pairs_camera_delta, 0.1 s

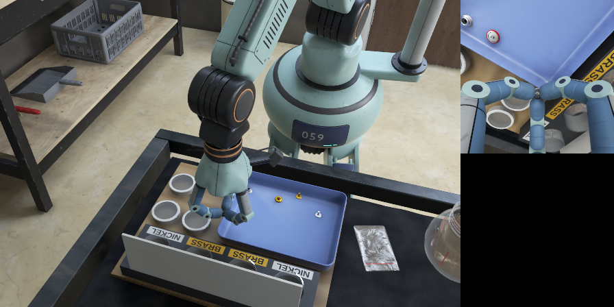R -10 109 799, 1 75 66, -25 64 -73, 7, tips 0 -11 132, 10 6 132, -10 6 132. Base. Camera 668, 0 -75 -66

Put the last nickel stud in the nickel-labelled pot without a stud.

position x=-52 y=+16 z=-19 rotation rx=+0.0 ry=-1.0 rz=-0.2 grip=-7 thumb thumb_x=+0 thumb_y=+3 thumb_z=-2 index index_x=-4 index_y=-2 index_z=-3 middle middle_x=+4 middle_y=-3 middle_z=-3 | base forward=+0 left=+0 turn_left=+0.0
